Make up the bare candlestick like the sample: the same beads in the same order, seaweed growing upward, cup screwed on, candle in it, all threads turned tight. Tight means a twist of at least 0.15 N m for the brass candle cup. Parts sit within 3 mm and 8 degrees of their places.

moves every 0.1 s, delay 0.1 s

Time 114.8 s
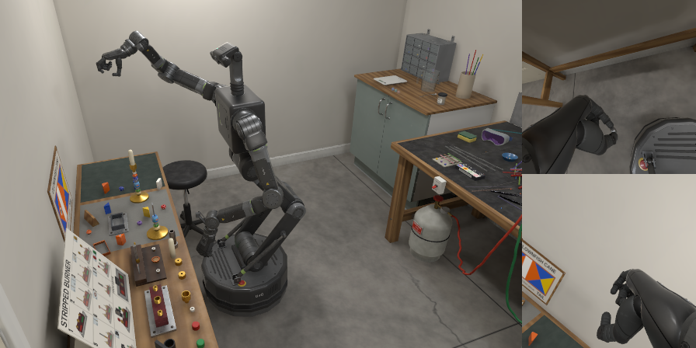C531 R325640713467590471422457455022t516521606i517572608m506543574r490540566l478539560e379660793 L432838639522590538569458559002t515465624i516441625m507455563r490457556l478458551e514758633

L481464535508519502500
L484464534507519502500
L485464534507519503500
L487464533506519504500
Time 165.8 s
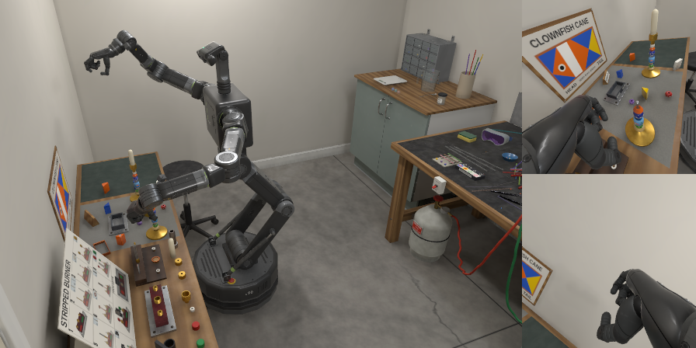C531 R313640715468590471421458455022t516521606i517572608m506543574r490540566l478539560e369660791 L392739565512594532594500466019t517477607i517430608m506457574r490460566l479461560e477690575

L501500499500500500500 B482553500
L499499502 B483551500
B485547500
B487538500
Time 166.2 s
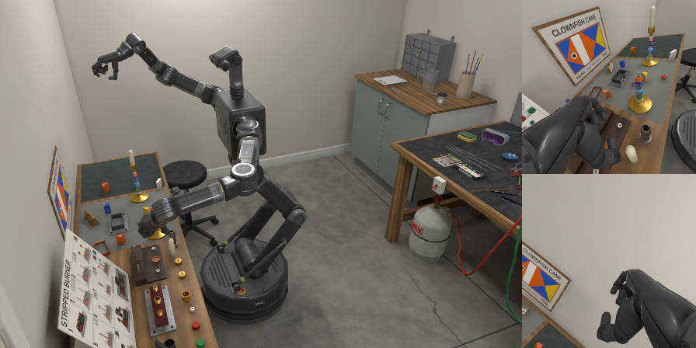C531 R328639696467590472422458455022t516521606i517572608m506543574r490540566l478539560e380660777 L406739547511594533594500466019t517477607i517430608m506457574r490460566l479461560e488690561

B491527500
B495514500
hold
hold
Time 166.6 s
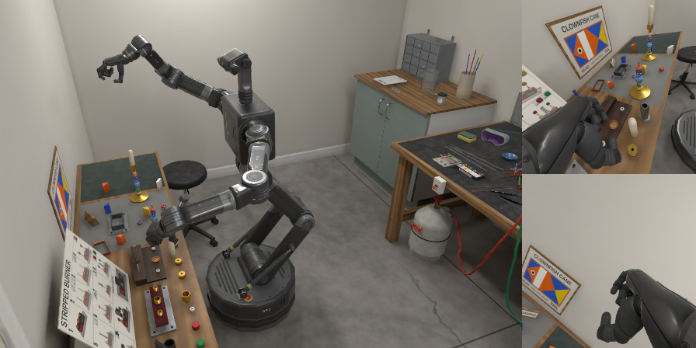C531 R336639686467590472422457455022t516521606i517572608m506543574r490540566l478539560e389660767 L415739537511594533594501466019t517477607i517430608m506457574r490460566l479461560e496690551

hold
hold
hold
hold
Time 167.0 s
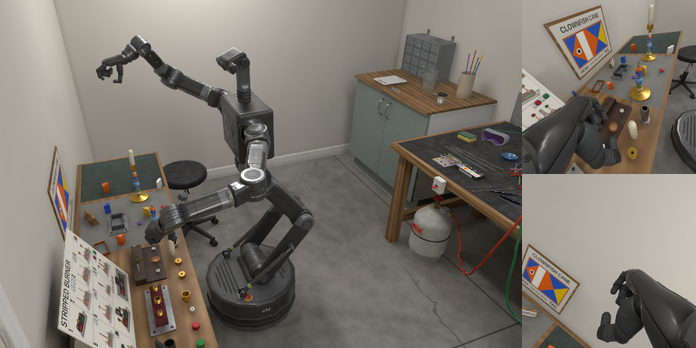C531 R334640687468590471421458455022t516521606i517572608m506543574r490540566l478539560e388660767 L413739538512594532594500466019t517477607i517430608m506457574r490460566l479461560e496690551

hold
hold
L501498501499499500500i500501500
R501499502 L506502494498495501500t499499499i500502499
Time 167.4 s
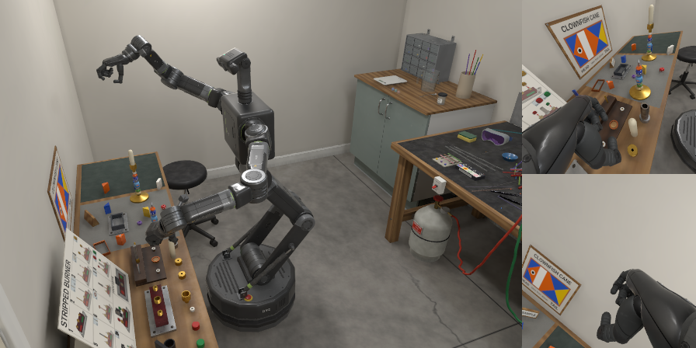C531 R335639687468590472422458455022t516521606i517572608m506543574r490540566l478539560e388660767 L414739538511594532594500466019t517477607i517430608m506457574r490460566l479461560e496690551

L513506485497490502500t500496499i501504499m500500497r500500498l500500498
L520509475495486502500t500499500i500501500m499500500r500500499l501500500
L524510468493484502500t500497499i500503499m500500499r500500498l500500499
L525510463493482502500t500501500i500499500m500500501r500500501l500500501
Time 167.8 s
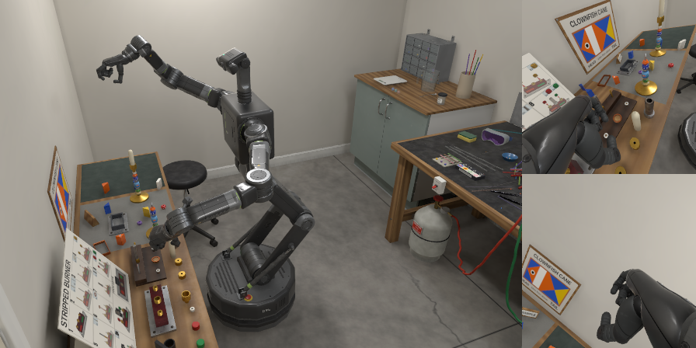C531 R335639687468590471422458455022t516521606i517572608m506543574r490540566l478539560e388660767 L418742532506595530597501477015t517474606i517433607m506457573r490460565l479461559e502689551

L525509461493482502500t500501500m500500501
L525509459493482502500i500498501
L526510457492482501500
L526512456492482500500
